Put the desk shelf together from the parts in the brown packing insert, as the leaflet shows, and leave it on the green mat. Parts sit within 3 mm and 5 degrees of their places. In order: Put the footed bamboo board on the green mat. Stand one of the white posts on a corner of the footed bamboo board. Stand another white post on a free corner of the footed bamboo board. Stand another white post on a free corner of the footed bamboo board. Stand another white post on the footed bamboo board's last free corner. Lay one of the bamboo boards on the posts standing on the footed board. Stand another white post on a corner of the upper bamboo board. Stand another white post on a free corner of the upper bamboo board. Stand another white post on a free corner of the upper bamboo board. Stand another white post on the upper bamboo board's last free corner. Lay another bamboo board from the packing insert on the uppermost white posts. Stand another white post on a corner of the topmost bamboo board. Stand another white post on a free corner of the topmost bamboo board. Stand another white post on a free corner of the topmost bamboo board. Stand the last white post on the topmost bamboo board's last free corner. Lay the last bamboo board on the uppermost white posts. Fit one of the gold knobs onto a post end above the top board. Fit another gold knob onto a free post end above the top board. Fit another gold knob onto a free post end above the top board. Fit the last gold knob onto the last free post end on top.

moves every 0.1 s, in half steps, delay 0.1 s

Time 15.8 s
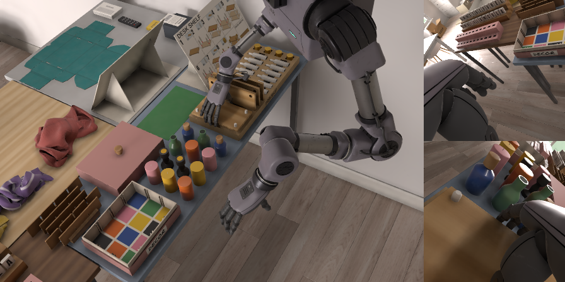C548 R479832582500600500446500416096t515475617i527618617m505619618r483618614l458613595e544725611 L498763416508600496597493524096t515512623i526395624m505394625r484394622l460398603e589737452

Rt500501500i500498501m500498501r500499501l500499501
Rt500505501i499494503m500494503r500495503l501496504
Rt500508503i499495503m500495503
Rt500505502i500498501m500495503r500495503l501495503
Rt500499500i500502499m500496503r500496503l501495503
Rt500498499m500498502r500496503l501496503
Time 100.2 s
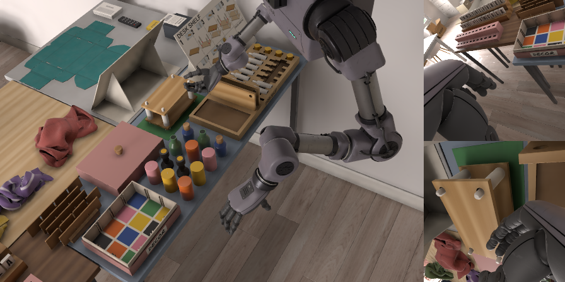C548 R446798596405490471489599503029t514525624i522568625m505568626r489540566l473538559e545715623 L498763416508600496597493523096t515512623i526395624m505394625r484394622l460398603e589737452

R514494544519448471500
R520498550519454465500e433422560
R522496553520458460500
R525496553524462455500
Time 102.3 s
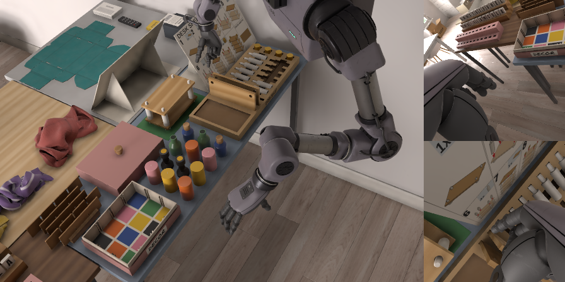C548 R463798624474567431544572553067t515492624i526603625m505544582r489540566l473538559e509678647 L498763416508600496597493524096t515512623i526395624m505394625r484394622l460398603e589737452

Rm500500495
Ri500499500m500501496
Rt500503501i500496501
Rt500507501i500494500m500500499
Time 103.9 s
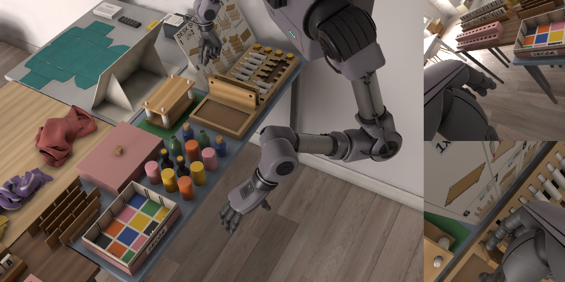C548 R463798624474567431544572553018t515523625i522568626m505544574r489540566l473538559e509678647 L498763416508600496597493524096t515512623i526395624m505394625r484394622l460398603e589737452

Rt500501500i500498500m500500499r500500501l500500501
Rt500504499i500497499r500500501l500500501
Rt500499500i501505501m500500501
hold
Rt500499501r500500499
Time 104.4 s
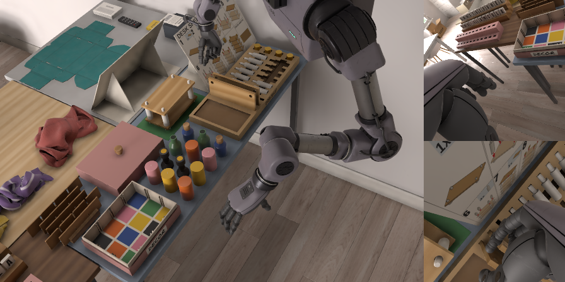C548 R463798624474567431544572553012t515527624i522564625m505544574r489540567l473538560e509678647 L498763416508600496597493524096t515512623i526395624m505394625r484394622l460398603e589737452

hold
hold
hold
R507504507503500497500
R518510516504498493500
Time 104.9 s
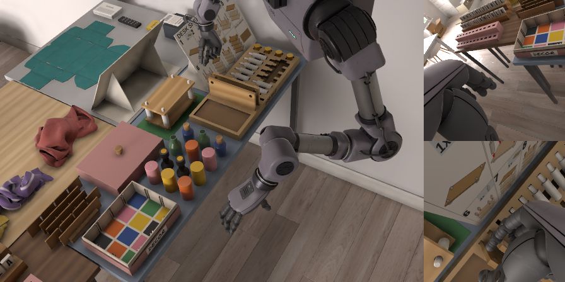C548 R463798624474567431544572554015t515526625i522566625m505544574r489540566l473538560e509678647 L498763416508600496597493524096t515512623i526395624m505394625r484394622l460398603e589737452

R534514531510498488500
R551520545517496484500
R566524561522496479500
R579526569525496477500
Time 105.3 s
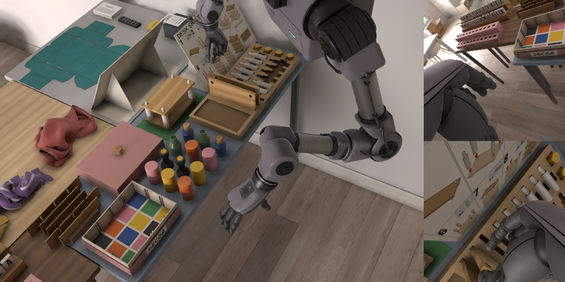C548 R472802632483576437549562561015t515526625i522567625m505544574r489540566l473538560e513680647 L498763416508600496597493524096t515512623i526395624m505394625r484394622l460398603e589737452

R583524573529494475500
R584522572529494475500
R584522572529496475500
R581522569529496478500
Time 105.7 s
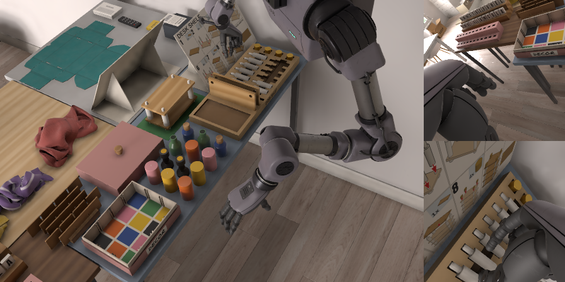C548 R491808648500588453556538573015t515526625i522567625m505544574r489540566l473538560e522686645 L498763416508600496597493524096t515512623i526395624m505394625r484394622l460398603e589737452

R584522569529496478500
R587522569530496477500
R582528563529496478500
R579538558528496480500
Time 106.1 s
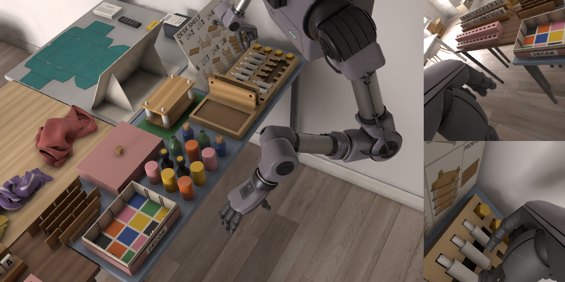C548 R510813664517595473558512580015t515526625i522567625m505544574r489540566l473538560e533696640 L498763416508600496597493524096t515512623i526395624m505394625r484394622l460398603e589737452

R562546540520498484500
R538552520512498489500
R514550506506498495500
R503542500
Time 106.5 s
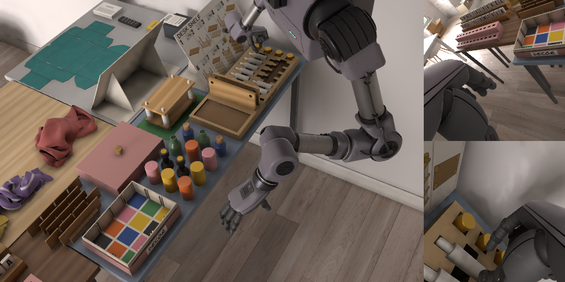C548 R522821672528595484558497582015t515526625i522567625m505544574r489540566l473538560e537712629 L498763416508600495597493524096t515512623i526395624m505394625r484394622l460398603e589737452

R499526499
hold
R499502501501500501500
hold
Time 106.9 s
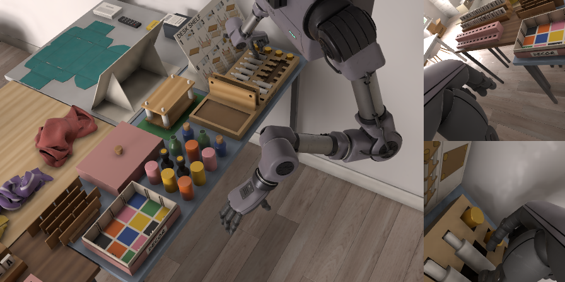C548 R522827672528595485557495582015t515526625i522567625m505544574r489540566l473538560e533719622 L498763416508600496597493524096t515512623i526395624m505394625r484394622l460398603e589737452

hold
R500502500
R500506500501500501500
R500508500
R500510500
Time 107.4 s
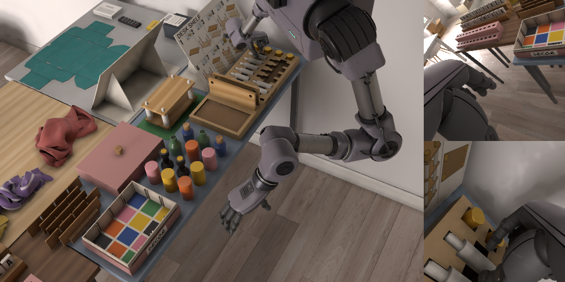C548 R522828672528595486557495582015t515526625i522567625m505544574r489540566l473538560e533719622 L498763416508600496597493524096t515512623i526395624m505394625r484394622l460398603e589737452

R500510500
R499510499
R500510500
R500510500
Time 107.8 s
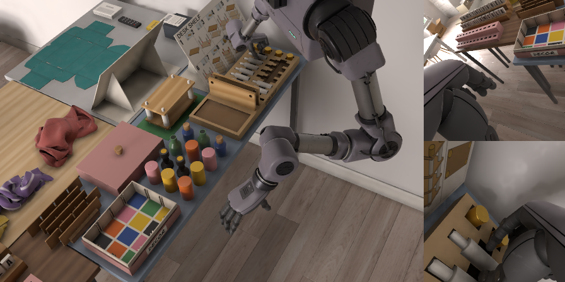C548 R522830672527595486557495582015t515526625i522567625m505544574r489540566l473538560e532721620 L498763416508600496597493524096t515512623i526395624m505394625r484394622l460398603e589737452

R500510500
R500510500
R500512500
R500510500
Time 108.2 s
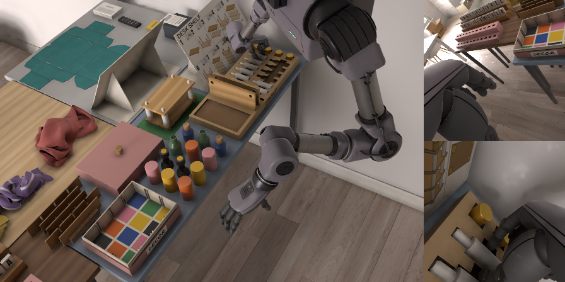C548 R522832672527595486557495582014t515527624i522566625m505544574r489540566l473538560e529724618 L498763416508600496597493524096t515512623i526395624m505394625r484394622l460398603e589737452

R500508497
R500506497t500498500i500503501
Ri500504501
Ri500505501
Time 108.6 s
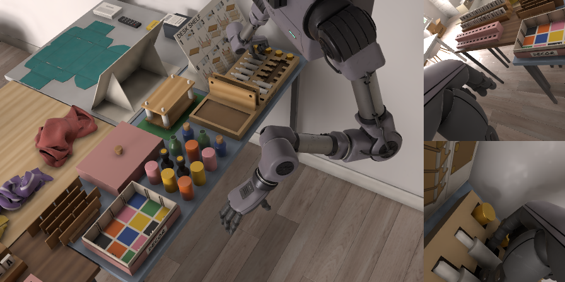C548 R522833672528595487557495582011t515528624i522564625m505544574r489540566l473538560e527725616 L498763416508600496597493524096t515512623i526395624m505394625r484394622l460398603e589737452

hold
Rt501507499i500495499m500500499l500500499
R500504497500500500500t502515496i499487496m500500497r500500497l500500497
Rt502521493i498481493
Rt502519494m500500497r500500497l500500497
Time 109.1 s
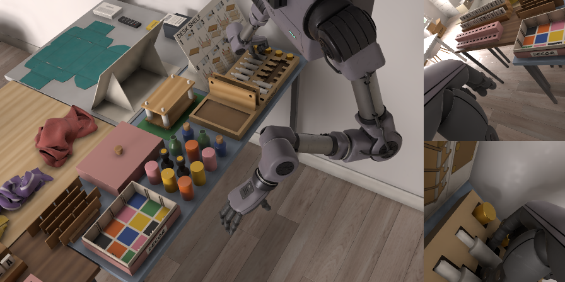C548 R522834672528595487557495582009t515530624i522563625m505544573r489540565l473538559e527725616 L498763416508600496597493524096t515512623i526395624m505394625r484394622l460398603e589737452

Rm500500497r500500497l500500498
Ri498481493m500500497l500500498
R501492499m500500497r500500497l500500498
R501476499
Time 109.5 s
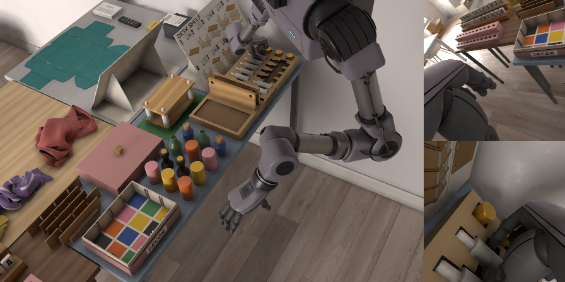C548 R522834672528595487558495582008t514531623i522563625m505544568r489540561l473538555e527725616 L498763416508600496597493524096t515512623i526395624m505394625r484394622l460398603e589737452

R497458500499500501500t503518494m500500497r500501497l500501498
R489448500497498506500
R468444489488494511500t505518494m500500497r500501498l500501498
R440444471474488519500
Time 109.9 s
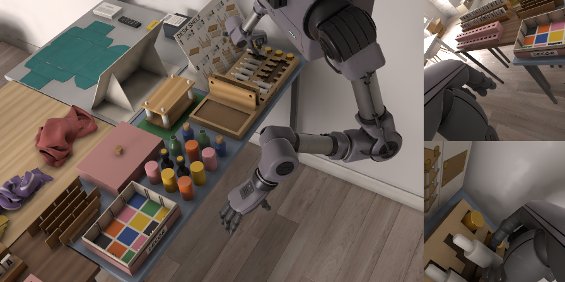C548 R520824671525596486557498582007t513531623i522562625m505544565r488541557l473539553e535716624 L498763416508600496597493523096t515512623i526395624m505394625r484394622l460398603e589737452

R418454454464482526500
R407464442459478530500m500501499r500501499l500501499
R404470436458478531500
R402472433458478531500
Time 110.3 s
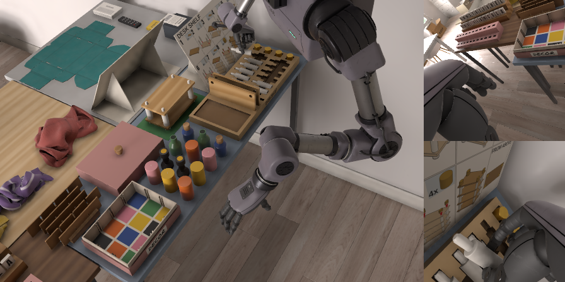C548 R502815660510593464542529586008t513531623i522562625m505544563r488542556l472540551e535698639 L498763416508600496597493524096t515512623i526395624m505394625r484394622l460398603e589737452

R402474433459478533500
R399474430462480536500
R402472430465480539500t506518494r500501500
R402470428465480541500
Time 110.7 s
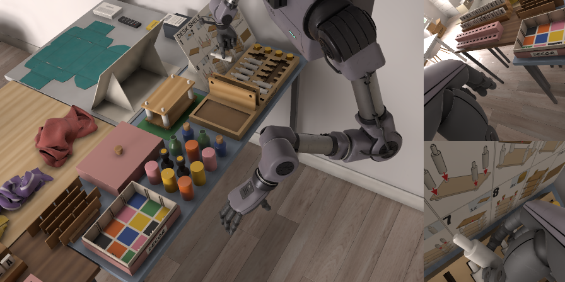C548 R480809644495579439517560578008t513531623i522562625m505545563r488542556l472540551e525687645 L498763416508600496597493524096t515512623i526395624m505394625r484394622l460398603e589737452

R414472429467484547500
R424474428470488556500
R445480442479494550500
R469490464490500536500
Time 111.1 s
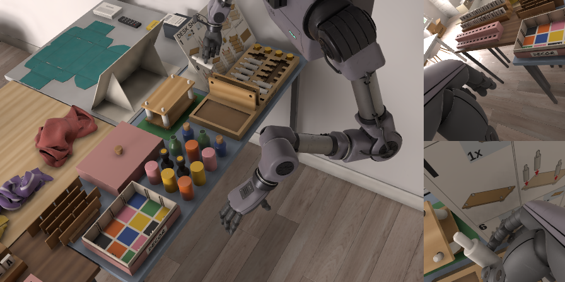C548 R462802629478559422483576563008t514531624i522563625m505545563r488543556l472540551e521685646 L498763416508600496597493524096t515512623i526395624m505394625r484394622l460398603e589737452

R482498478495502527500
R486500480496502525500
R486500480498502524500t505512497i499487495
R488500478496502523500t504507499i499492498m500500499e505516490
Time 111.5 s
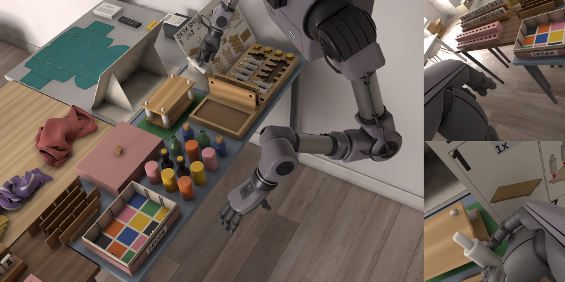C548 R457801623466550421468573560008t514531624i522563625m505545563r488543556l472540551e526689644 L498763416508600496597493524096t515512623i526395624m505394625r484394622l460398603e589737452

R478500465499508534500e519532485
R468498451504514551500t503510498i499490497
R468498434510520554500t502513496i499487495
R464494430514526550500t502516495i499485494
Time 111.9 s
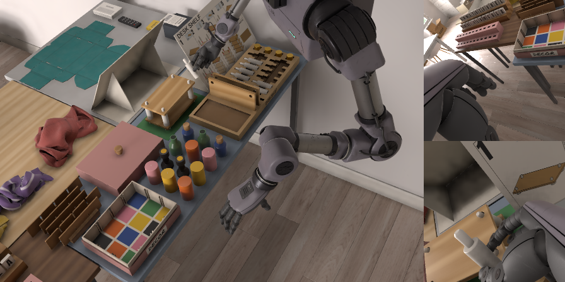C548 R451801615447539425453560564010t516529624i522563625m505545562r488543556l472540551e532698639 L498763416508600496597493524096t515512623i526395624m505394625r484394622l460398603e589737452

R454490428518534546500t502518494i498483493
R454490419521540540500t503520493i498482492
R449486405524550532500
R442480401525556521500
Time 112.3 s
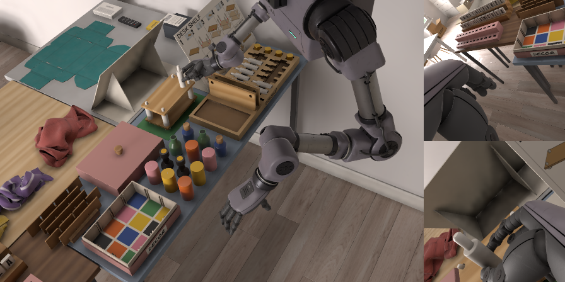C548 R441799601421527445455536582009t514530624i522562625m505545562r488543556l472540551e542717621 L498763416508600495597493524096t515512623i526395624m505394625r484394622l460398603e589737452

R438480402522558509500t505519494
R437482400520558498500
R447496418514548492500
R463522447509532492500
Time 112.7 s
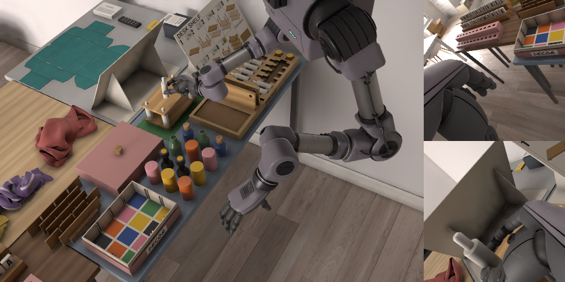C548 R426794579404528492497517598008t514530624i522562624m505545562r488543556l472540551e539737589 L498763416508600495597493524096t515512623i526395624m505394625r484394622l460398603e589737452

R481540471503516494500t505517494i499484494
R493540490501506499500t505515495i499486495
R500530500t504509498i499491498
R501514501t503509498i499492498
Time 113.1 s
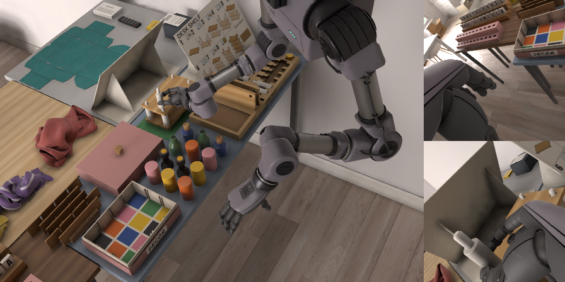C548 R422802574405531504509514599009t515530624i522562624m505545562r488543556l472540551e529742572 L498763416508600495597493524096t515512623i526395624m505394625r484394622l460398603e589737452

Rt502508498i499492498
hold
hold
R500500500501500499500t501508498
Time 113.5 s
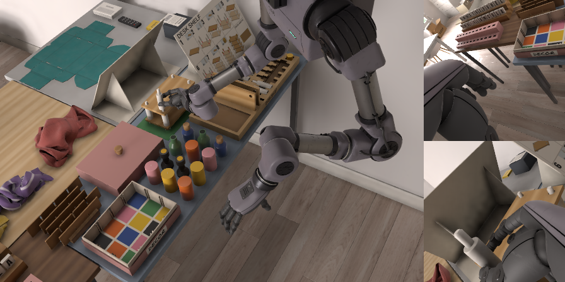C548 R422803574405531504509514599010t516529624i522563625m505545562r488543556l472540551e528742572 L498763416508600496597493524096t515512623i526395624m505394625r484394622l460398603e589737452

R500500500504500499500
R500500500507500499500
R501500501507500499500
R501500501507500499500
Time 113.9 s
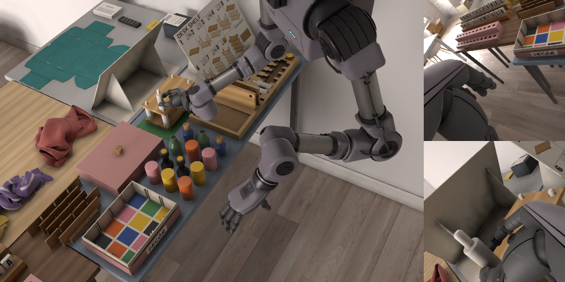C548 R422803574405532505509510599010t515529624i522563625m505545562r488543556l472540551e528742571 L498763416508600496597493524096t515512623i526395624m505394625r484394622l460398603e589737452

R503500500507500499500
R501504499507500499500
R500508500
R500510500
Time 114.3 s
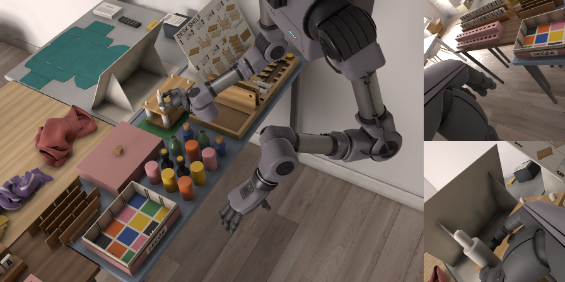C548 R422804574406532507509505599010t515529624i522563625m505545562r488543556l472540551e527742570 L498763416508600496597493524096t515512623i526395624m505394625r484394622l460398603e589737452

R501510501
R500512500
R500512500
R500512500
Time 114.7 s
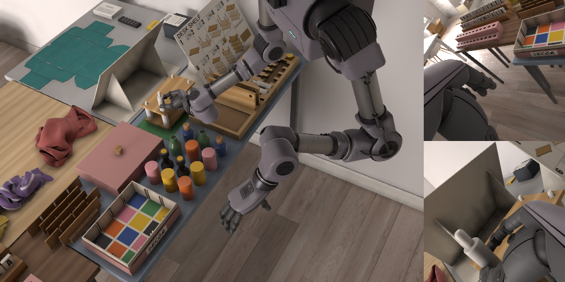C548 R422806575406532507509505599010t515529624i522563625m505545562r488543556l472540551e526742569 L498763416508600496597493524096t515512623i526395624m505394625r484394622l460398603e589737452

R500510500
R500508500
hold
Rt500509498i499491497
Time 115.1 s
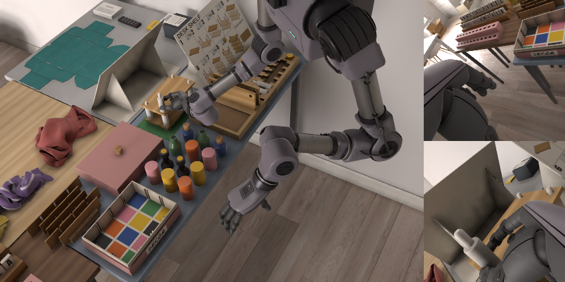C548 R422808575406532507509505599010t516529624i522563625m505545562r488543556l472540551e524742568 L498763416508600496597493524096t515512623i526395624m505394625r484394622l460398603e589737452

Rt500511497i499489496
Rt501513496i499487495
Rt500507498i499493498
Rt500501500i500499500
Rt500499500i500501500
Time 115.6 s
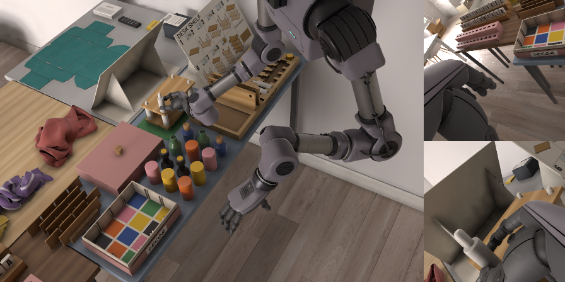C548 R422808574406532507509505599009t515529624i522563625m505545562r488543556l472540551e524742568 L498763416508600496597493524096t515512623i526395624m505394625r484394622l460398603e589737452

Ri500501500
Rt500499500i500501500
Rt500499500i500501500
Rt500495500i500504500
Rt500494500i501505500m500499505r500498504l500499504
Rm500500507r500497506l501498505
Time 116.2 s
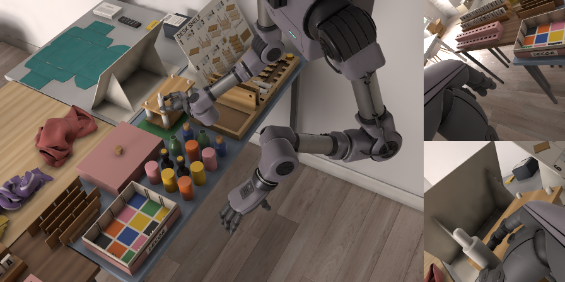C548 R423808574406532507509505599014t515526624i522566625m505545562r488543556l472540551e524743568 L498763416508600496597493524096t515512623i526395624m505394625r484394622l460398603e589737452

Ri500503500m500501507r500497507l501498506
R506496500m500500506r500499505l500499504
R521488499m500499505r500500504l500500503
R535482500499498501500
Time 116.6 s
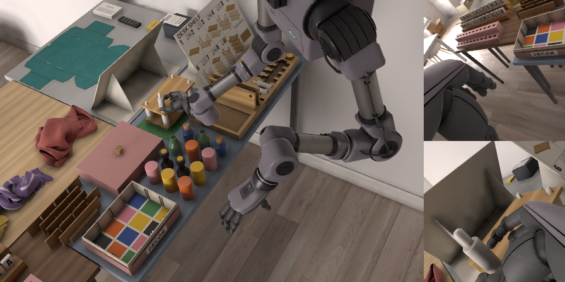C548 R423808574406532507509505599021t515522624i523571625m505545570r489540563l473538558e525742568 L498763416508600496597493524096t515512623i526395624m505394625r484394622l460398603e589737452

R544476500499496501500
R551478504496486504500m500500501
R563486512490468507500
R567494522484454507500
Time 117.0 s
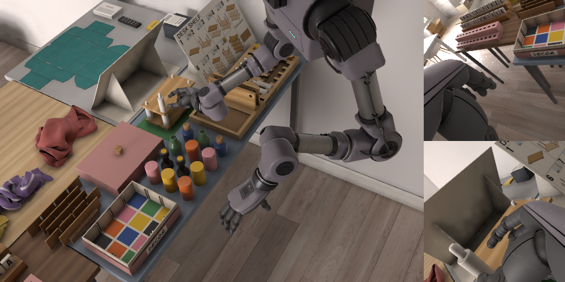C548 R432803574405531502505507600021t515522624i523571625m505544574r489540566l473538559e537741572 L498763416508600496597493524096t515512623i526395624m505394625r484394622l460398603e589737452

R557500529477444505500
R546500531473438501500
R540500531473440492500
R536498529472442485500
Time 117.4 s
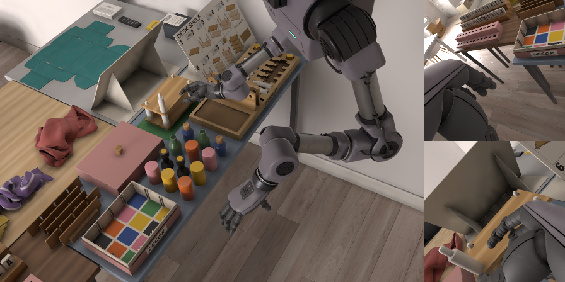C548 R445802578411525461466522591021t515522624i523571625m505544574r489540566l473538559e552732591 L498763416508600496597493523096t515512623i526395624m505394625r484394622l460398603e589737452

R530492526474446478500
R525488526478452471500
R523484525480454464500
R522480523484458460500e455432592
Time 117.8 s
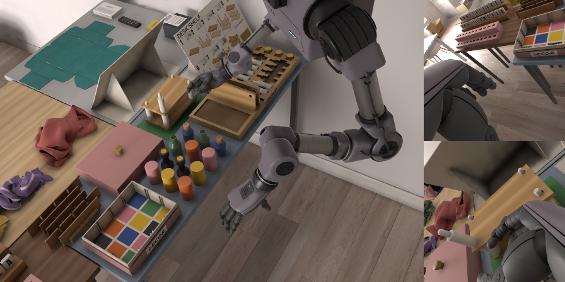C548 R453801582439526425439546565021t515522624i523571625m505544574r489540566l473538559e551719615 L498763416508600496597493523096t515512623i526395624m505394625r484394622l460398603e589737452

R522486520490468460500e467446564
R521492519496478460500
R523496519500482459500
R532498528506484451500
